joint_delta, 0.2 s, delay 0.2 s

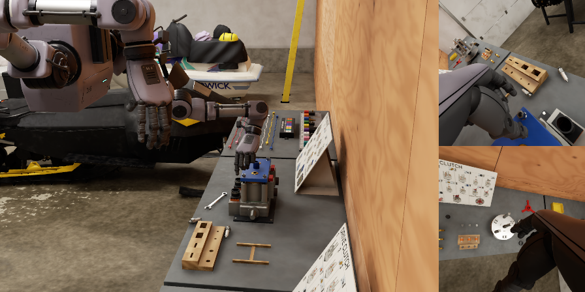R joints 1 118 97 -71 82 -137, 377 -456 1452, -40 23 -89, 71 -54 -46, 96, tips 15 -12 123, 26 105 124, 5 106 125, -16 106 122, -40 102 103. L joints 35 22 51 50 -108 -118, 484 392 1011, 0 0 -100, 33 94 0, 38, tips 15 -14 127, 24 -83 128, 5 -50 110, -11 -40 66, -27 -37 59. Torso joints 698. Base. Camera 692 -1421 1753, -16 93 -33, 99 16 -2

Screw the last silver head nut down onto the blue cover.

Rt500500500 L500500500500500500531t500526496i502479497m500508467r500500500l500500500 B500500500
